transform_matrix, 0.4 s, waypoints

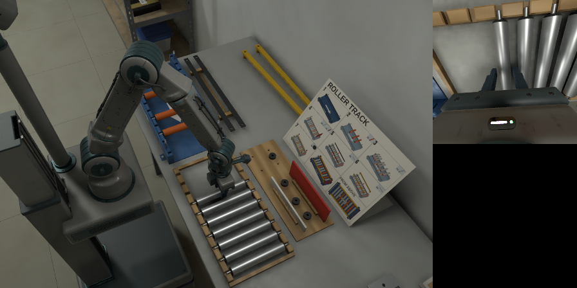R 398 -180 838, 0 0 -100, 2 -100 0, 35. Base. Camera 110 -785 1967, 25 56 -79, 91 -41 0
matrix: 1.000 0.017 -0.002 0.398 0.017 -1.000 0.000 -0.180 -0.002 0.000 -1.000 0.838; gripper: 0.035
base: 0.000 0.000 0.000

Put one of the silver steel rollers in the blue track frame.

matrix: 1.000 0.017 0.002 0.398 0.017 -1.000 -0.001 -0.180 0.002 0.001 -1.000 0.826
base: 0.000 0.000 -0.001
